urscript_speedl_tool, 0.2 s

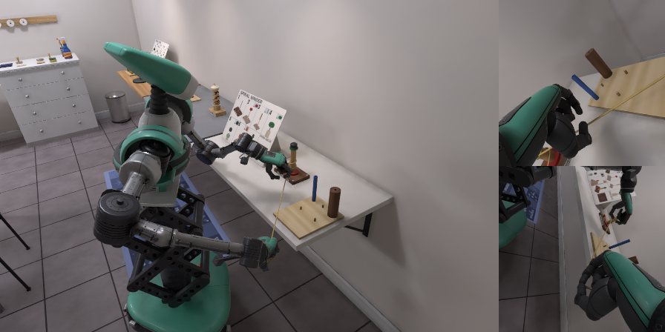R 22 781 698, 29 95 9, 2 -9 100, 0, tips 18 40 107, 19 53 109, 7 45 63, -10 43 56, -22 42 51. L 106 741 1111, 31 95 -1, -92 31 23, 5, tips 18 -32 106, 18 -62 108, 6 -43 74, -10 -41 66, -22 -39 60. Base. Camera 840, -2 52 86, 100 4 0

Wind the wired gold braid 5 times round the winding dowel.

speedl(in_tool([0.000, 0.000, 0.000, 0.00, 0.00, 0.00]), a=5) # right
rq_move(255) # right
set_thumb([0.000, 0.000, 0.000]) # right
set_index([0.000, 0.000, 0.000]) # right
set_middle([0.000, 0.000, 0.000]) # right
set_ring([0.000, 0.000, 0.000]) # right
set_little([0.000, 0.000, 0.000]) # right
speedl(in_tool([-0.001, -0.003, 0.075, 0.00, 0.00, 0.00]), a=5) # left
rq_move(240) # left
set_thumb([0.000, 0.000, 0.000]) # left
set_index([0.000, 0.000, 0.000]) # left
set_middle([0.000, 0.000, 0.000]) # left
set_ring([0.000, 0.000, 0.000]) # left
set_little([0.000, 0.000, 0.000]) # left
set_base([0.000, 0.000, 0.00])
